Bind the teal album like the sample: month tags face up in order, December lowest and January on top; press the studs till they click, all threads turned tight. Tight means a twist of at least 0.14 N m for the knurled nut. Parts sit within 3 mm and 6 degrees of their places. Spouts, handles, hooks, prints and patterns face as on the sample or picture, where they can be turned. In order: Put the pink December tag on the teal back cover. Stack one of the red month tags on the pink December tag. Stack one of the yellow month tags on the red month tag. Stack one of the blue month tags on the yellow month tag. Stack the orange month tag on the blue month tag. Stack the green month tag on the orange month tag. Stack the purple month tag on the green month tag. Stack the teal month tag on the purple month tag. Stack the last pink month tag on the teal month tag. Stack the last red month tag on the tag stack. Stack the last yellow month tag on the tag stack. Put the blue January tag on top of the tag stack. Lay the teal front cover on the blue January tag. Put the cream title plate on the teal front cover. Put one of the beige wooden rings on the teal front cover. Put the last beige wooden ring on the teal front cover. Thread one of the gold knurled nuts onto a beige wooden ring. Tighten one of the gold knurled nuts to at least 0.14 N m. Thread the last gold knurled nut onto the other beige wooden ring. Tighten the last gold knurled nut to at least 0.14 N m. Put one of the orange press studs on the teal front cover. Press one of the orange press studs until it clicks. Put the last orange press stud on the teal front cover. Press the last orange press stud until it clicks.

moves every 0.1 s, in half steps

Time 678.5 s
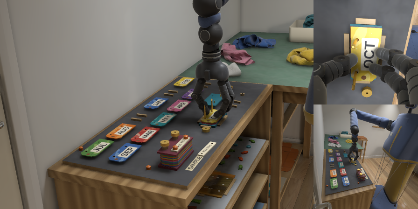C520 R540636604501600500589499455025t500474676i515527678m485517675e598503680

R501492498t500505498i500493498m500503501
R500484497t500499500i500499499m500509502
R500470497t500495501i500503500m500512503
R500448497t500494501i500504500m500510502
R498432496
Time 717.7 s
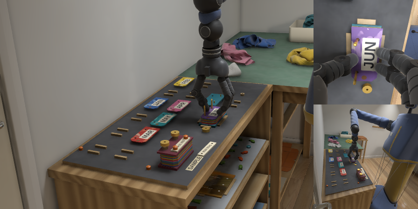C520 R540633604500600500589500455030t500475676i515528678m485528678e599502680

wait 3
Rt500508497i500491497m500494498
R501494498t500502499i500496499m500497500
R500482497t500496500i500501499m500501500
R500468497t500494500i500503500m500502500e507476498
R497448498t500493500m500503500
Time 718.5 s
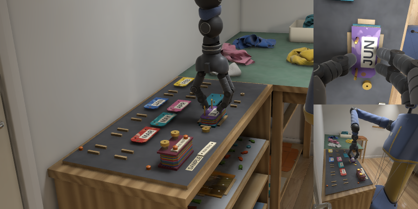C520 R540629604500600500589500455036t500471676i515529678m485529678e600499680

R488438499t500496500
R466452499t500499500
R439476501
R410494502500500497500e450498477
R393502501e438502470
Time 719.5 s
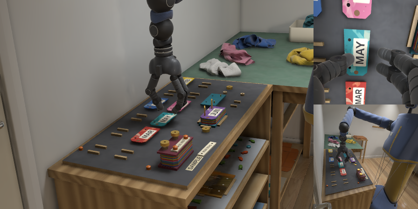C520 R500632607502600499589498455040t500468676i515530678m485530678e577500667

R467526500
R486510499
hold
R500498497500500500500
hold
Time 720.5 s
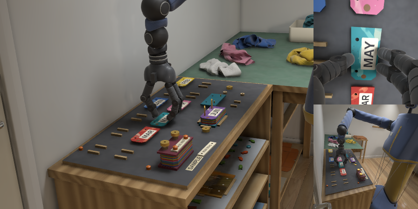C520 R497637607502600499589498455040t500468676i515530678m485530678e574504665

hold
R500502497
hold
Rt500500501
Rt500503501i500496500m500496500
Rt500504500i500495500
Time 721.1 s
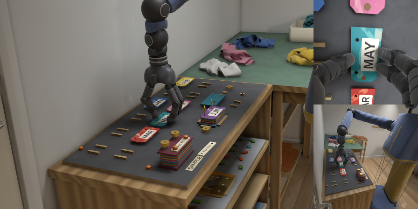C520 R497638607502600499589498455038t500469677i515530678m485530678e574505665

Rt500505500i500495500m500496500
Rt500506500i500495500m500495500
Ri500495500m500501500
Rt500506500i500499500
Rt500506500m500501500
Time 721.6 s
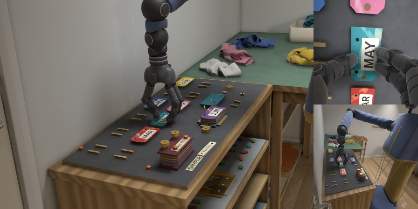C520 R497638607501600499589499455030t500475677i515528679m485528678e574505665

Rt500501500i500497499m500499500
Rt500504498i500494498m500496499
Rt500508497i500490497m500492498
R502500497t500511496i500488497m500491498
R502488497i500489497
R507474498
R522454497
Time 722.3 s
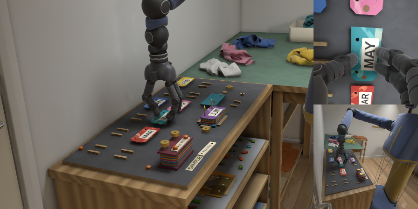C520 R498635607502600499589498455030t500475677i515527679m485527678e574504666

R546444495m500491497e537464521
R575442495e552458527
R596450493
R609464493
R613478491
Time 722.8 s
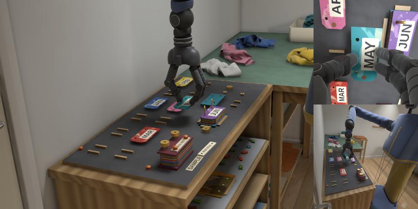C520 R521623606501600500589499455030t500475677i515527679m485527678e589495673

R607490492
R596496490e558498532
R572498492e543496523
R545496494
R521498496
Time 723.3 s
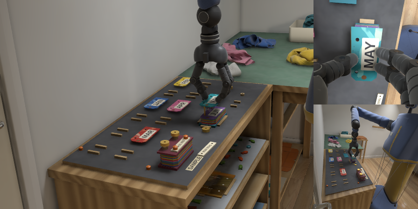C520 R540622604501600499589499455030t500475677i515527679m485527678e601493680

hold
hold
hold
hold
R500502497
R500506497499500502500
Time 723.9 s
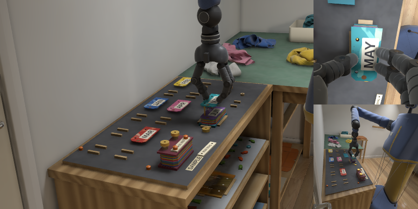C520 R540623605502600499589498455030t500475677i515527679m485527678e601494680

R500508497
R501508498
R500508497
R500508497
R500508497
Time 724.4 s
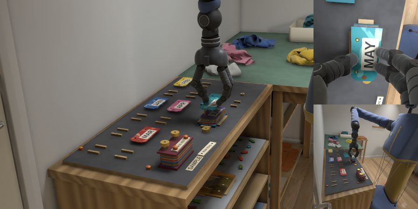C520 R540625605501600498589498455030t500475677i515527679m485527678e602496680

R501510496
R501510496
R501510498
R501508498
R500508497
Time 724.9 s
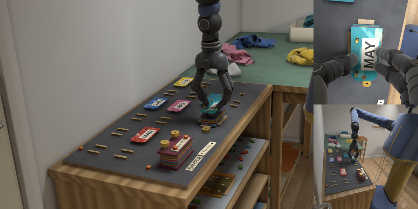C520 R540628605501600498589498455030t500475677i515527679m485527678e601498681

R500508497
R500510497
R502510497
R502508497
R500508497
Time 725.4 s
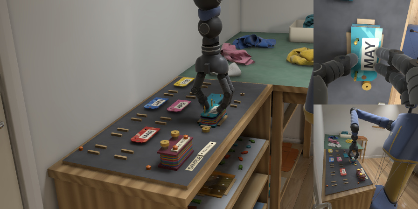C520 R540631604501600498589498455030t500475677i515527679m485527678e600501681

R500508497
hold
hold
hold
hold
R500494497t500507497i500492497m500494498
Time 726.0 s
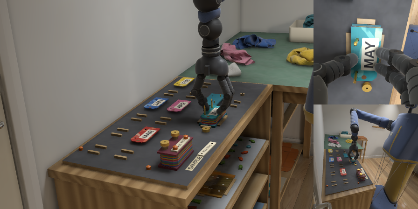C520 R540633604501600499589498455030t500475677i515527679m485527678e600502681

R500482497t500500499i500498499m500499499
R500468497t500494500i500503499m500502500e510476500
R497452500t500494500i500504500m500503500
R492442507
R476456527t500498500
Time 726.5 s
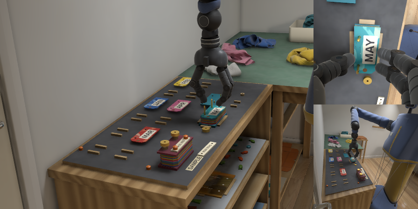C520 R539624605501600499589499455038t500469676i515530678m485529678e602495680

R459478547
R442494566e507494500
R430502578
R428518581503500500500
R431532576
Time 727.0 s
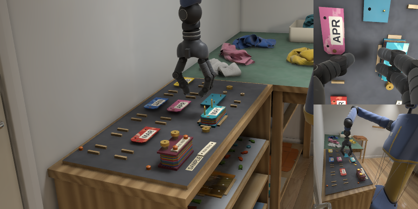C520 R524623623502600498589498455039t500468676i515530678m485530678e603494681

R440546568502498501500
R452552556e481532498
R467542540e481526495
R477524523
R491510508
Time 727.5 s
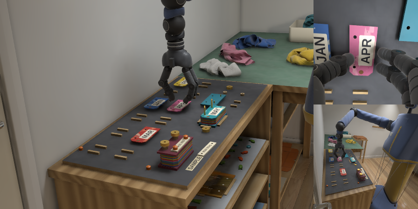C520 R512634636502600498590497456039t500468676i515530678m485530678e598501680

hold
hold
R500498497
hold
R500506497
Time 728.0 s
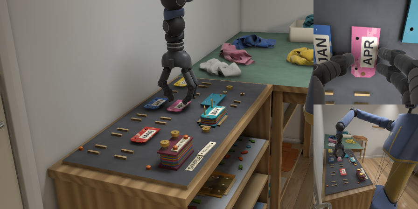C520 R512634637501600499590498456039t500468676i515530678m485530678e598501680

R500512497
R500516497
R500514497
R501510498
hold
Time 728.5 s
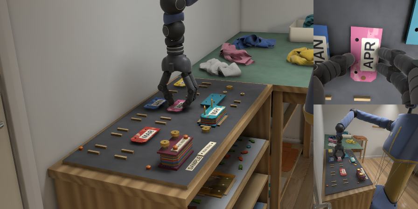C520 R512638637501600499590498456039t500469676i515530678m485530678e597504680

hold
hold
Rt500504500i500495500m500495500
Ri500499500
Rt500504500
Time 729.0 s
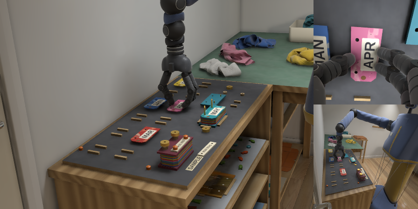C520 R512638637501600499590499456036t500470676i515529678m485527678e598503680

R500500497t500505500m500495500
Rt500505500m500495500
Rt500504500m500499500
Rt500505500m500500499
Rt500501500i500498500m500497499
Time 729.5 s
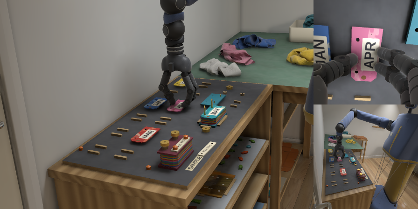C520 R511638637501600499590499456031t500475677i515529678m485528678e597503680

Rt500505498i500495498m500493498
Rt500508497i500492498m500490498
R502494497t500510497i500492498m500489498
R502480497m500489497
R509464489
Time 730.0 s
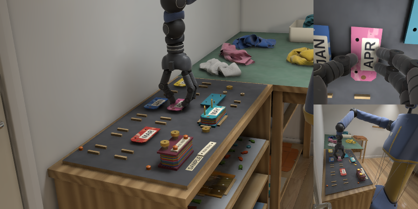C520 R512636637501600499590499456030t500474677i515527678m485527679e598503680

R522448471
R541444450e514468501
R555444431501502498500e518468503
R568456418e518476503
R574472413e513488503
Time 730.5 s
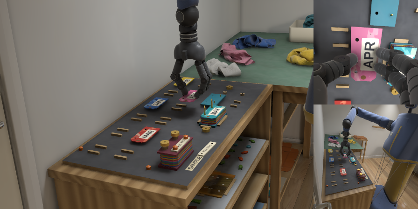C520 R525624622501600500589499455030t500474677i515527678m485526679e602495680

R573484412e506496502
R567492416
R555496431
R539498452e497502500
R522498471
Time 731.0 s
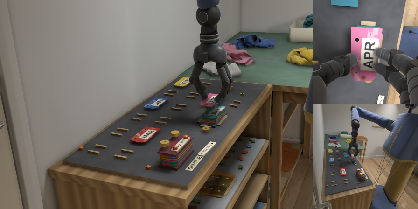C520 R539622605501600500589499455030t500474677i515527678m485526679e602494680

hold
hold
hold
R501500498499500502500
R501502498
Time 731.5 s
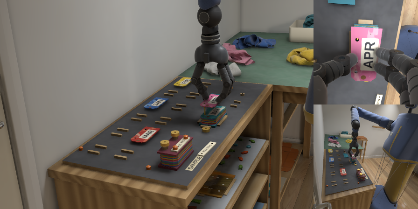C520 R540623605501600499589498455030t500474677i515527678m485526679e602494680

R502506497
R501508496
R500508497502500501500
R500508497
R500508497
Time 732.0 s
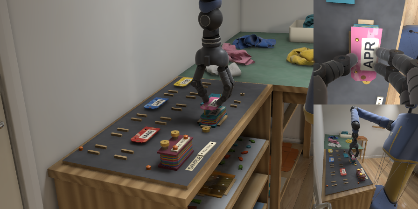C520 R540625604501600499590499455030t500474677i515527678m485526679e601496680

R500508497
R500508497
R501508498
R501508498
R501508496
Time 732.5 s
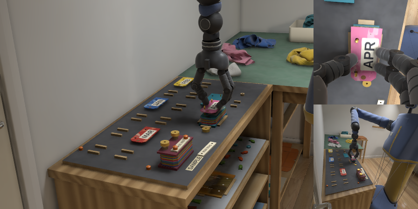C520 R540628605501600500589499455030t500474677i515527678m485526679e601498680

R501508496
R500508497
R501508498
R501508498
R500508497
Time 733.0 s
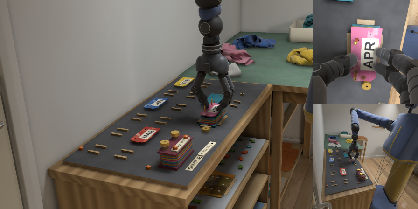C520 R540631605501600499589499455030t500474677i515527678m485526679e600500681

R500508497
hold
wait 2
Rt500509496i500494498m500491497
R500494497t500504498i500498499m500496498
R500484497t500497499i500502500m500502499
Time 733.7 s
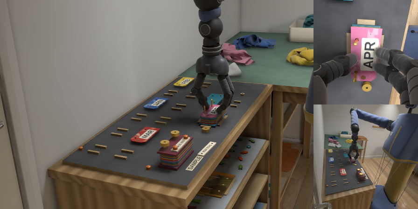C520 R540632605501600499589499455030t500474676i515527678m485526678e600501681

R500472497t500495500i500503500m500504499e510478503
R498456496t500494501i500504501m500504501e510466497
R490446493t500496501i500502501m500503501
R471458482t500499500i500501500m500501500
R446476471
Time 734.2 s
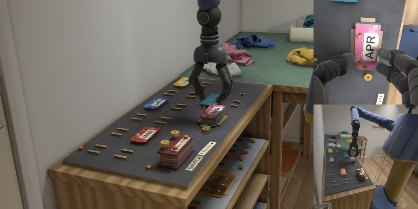C520 R537622603500600500590500455040t500468677i515530678m485530678e600493679

R424492461
R410498453e420502456
R405504450e417506451
R403508448500500500500e418514449
R407518451e422526450
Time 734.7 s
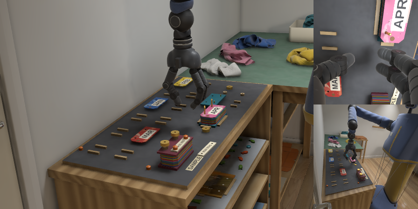C520 R515622592502600499589498455039t500469676i515530678m485530678e579494667

R407526454e423528446
R410534453e426534445
R410536453e428534442
R417534457
R428530462
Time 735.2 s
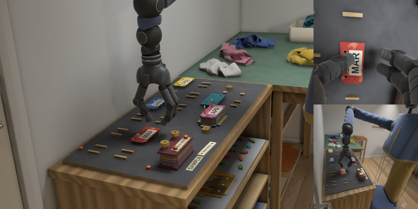C520 R491631581502600499590498455039t500469676i515530678m485530678e559502651

R448518473
R469510481
R487504490
hold
R500498500500500500500
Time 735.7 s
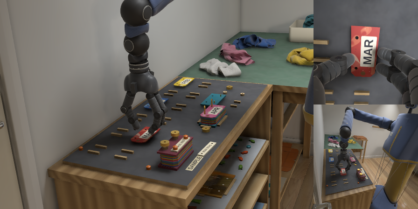C520 R483634577501600499590498455039t500469676i515530678m485530678e553505646

hold
hold
R500506497
R500514497
R501518498
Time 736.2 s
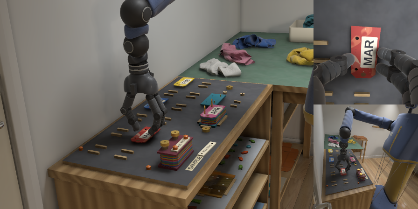C520 R483636577502600499590498455039t500469676i515530678m485530678e553506646

R501516498
R501510498
hold
hold
Rt500503500i500496500m500496500
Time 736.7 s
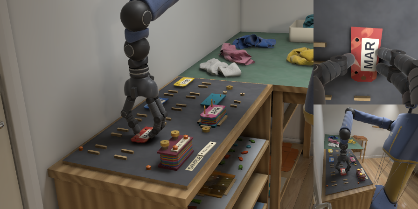C520 R483638577501600499590498455039t500469676i515530678m485530678e553508646

Rt500504500i500495500
Rm500496500
Rt500504500i500495500m500495500
Rt500504500i500495500
Rt500504500i500499500m500501500
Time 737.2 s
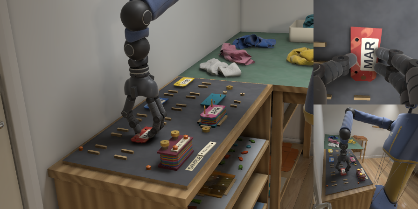C520 R483638577501600499590498455031t500473676i515526679m485526678e553508646

R500502497t500504501m500501500
Rt500504500i500500499
Rt500505500
Rt500501500m500499500
Rt500505499i500495499m500495499
Rt500509497i500491498m500492498
R502500497t500511496i500489497m500490497
R502490497
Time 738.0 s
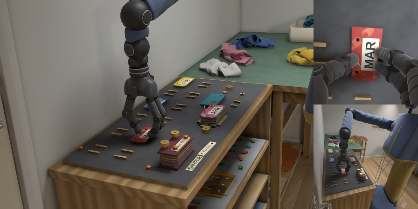C520 R482638577501600499590499455030t500475677i515528678m485528678e553507646

R504478498i500490497
R518464506
R538456516e531468529
R564458529e547468544
R583466536e563472559
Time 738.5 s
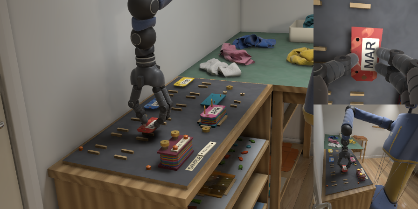C520 R490630581501600499590499455030t500475677i515528678m485528678e559501651

R595470543e572478563
R597470544e578478565
R597474544e581482562
R597478544e582484558
R601486545e586488556
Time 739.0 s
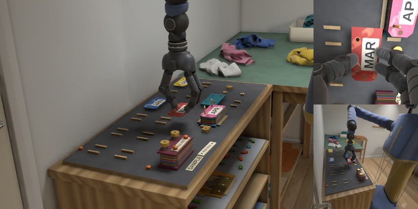C520 R515623593501600499590499455030t500475677i515528678m485528678e580495668

R600492544
R594496542
R582498538
R560498526
R536498515
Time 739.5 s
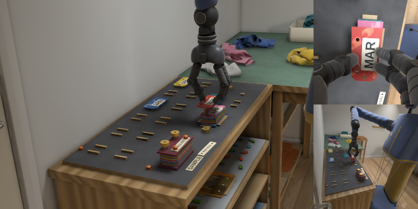C520 R538622604501600499590499455030t500475677i515528678m485528678e600494679

R516498505
hold
hold
hold
hold
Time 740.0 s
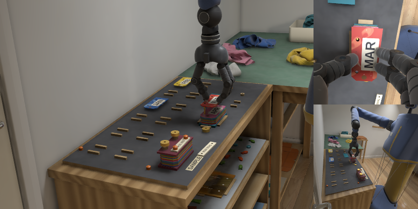C520 R540622605502600499590498455030t500475677i515528678m485528678e602494680

R500502497500500503500
R500506497
R500508497502500501500
R500508497e497504500
R500508497e500506503
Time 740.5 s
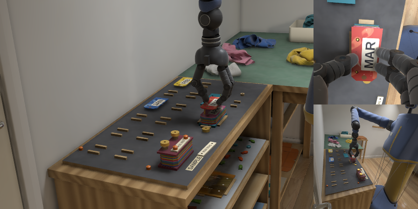C520 R540625605501600500590499455030t500475677i515528678m485528678e601496680

R500508497e504508505
R500510497e504510505
R500508497
R500508497
R500508497
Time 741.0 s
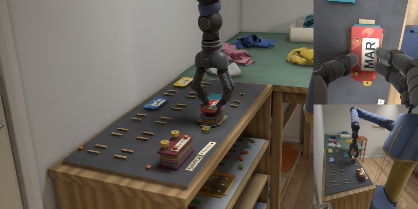C520 R539628605500600500590499455030t500475677i515528678m485528678e601497680

R502508497
R502508497
R502508497
R500510497
R500508497
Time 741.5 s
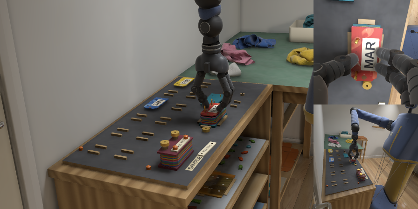C520 R540631604501600500590499455030t500475677i515528678m485528678e600499680

R500506497
hold
hold
R501496498
R501492498t500507497i500493498m500493498
R500482497t500499499i500498499m500498499
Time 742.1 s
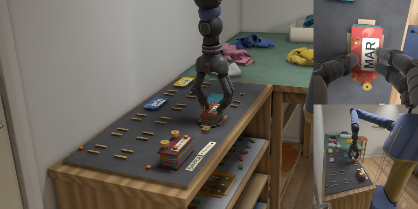C520 R540631605500600500590499455030t500475677i515528678m485528678e600500680

R500472497t500494500i500502500m500502500
R499456502t500493500i500503500m500503500
R497450513e526466505
R492462540t500498500e539476512
R487482566500500500500e549490518
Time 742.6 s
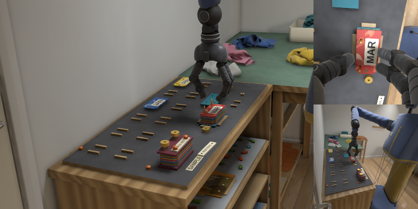C520 R539621608500600500590500456040t500468677i515530678m485530678e605493681

R483496588e556500523
R480498601e557500521
R480500605
R480506605
R480510605
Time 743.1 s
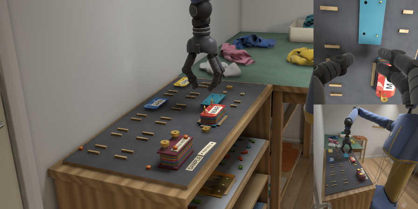C520 R534622632500600499590499456040t500468677i515530678m485530678e618494686

R480514605
R480516605501500498500e517512508
R480518605e511510506
R480516605e505512504
R481516604e506516505
